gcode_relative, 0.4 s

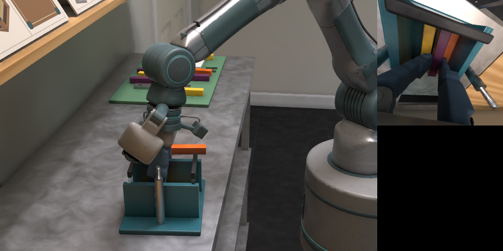R 333 555 45, 5 20 -98, -37 91 17, 18. Base. Camera -118 1296 574, 41 -81 -41, -90 -44 -2

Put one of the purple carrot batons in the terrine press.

G91 G1 X0.1 Y-0.5 Z-0.2 A0.1 B0.0 C0.0 S33.4
